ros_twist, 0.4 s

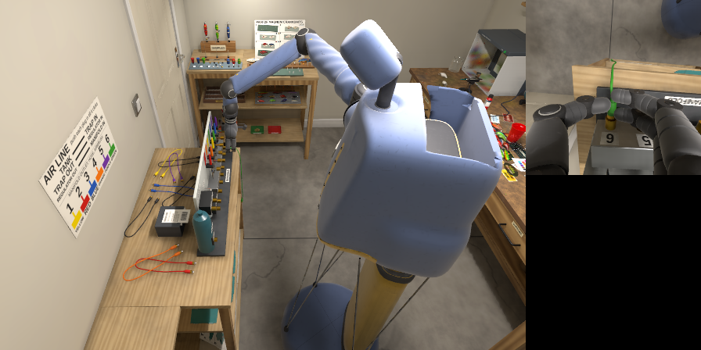R 721 -476 917, 5 1 -100, -31 95 0, 2, tips 0 -15 160, 15 5 162, -15 12 161. Base. Camera 143 859 2076, 21 -70 -69, -96 -28 0

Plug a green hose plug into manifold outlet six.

twist: {linear: {x: 0.000, y: 0.000, z: 0.000}, angular: {x: 0.00, y: 0.00, z: 0.00}}
gripper: {position: 0.000}
thumb: {thumb_x: 0.000, thumb_y: 0.000, thumb_z: 0.000}
index: {index_x: 0.000, index_y: 0.000, index_z: 0.000}
middle: {middle_x: 0.000, middle_y: 0.000, middle_z: 0.000}
cmd_vel: {linear: {x: 0.000, y: 0.000}, angular: {z: 0.000}}
